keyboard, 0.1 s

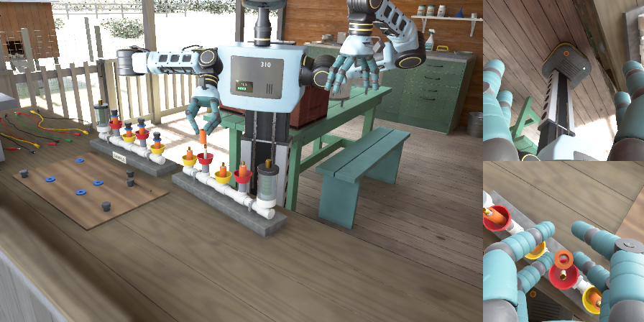R -108 353 1043, -7 76 -64, -99 0 12, 15, tips 18 -16 131, 19 15 131, -19 16 131, -19 -16 131. L 311 211 1017, 0 100 0, -93 0 -38, 112, tips 19 66 131, 19 -66 131, -19 -66 131, -19 66 131. Base. Camera 1465, 1 40 92, 100 -3 0

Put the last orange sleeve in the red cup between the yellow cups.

R> d1 f1 w6
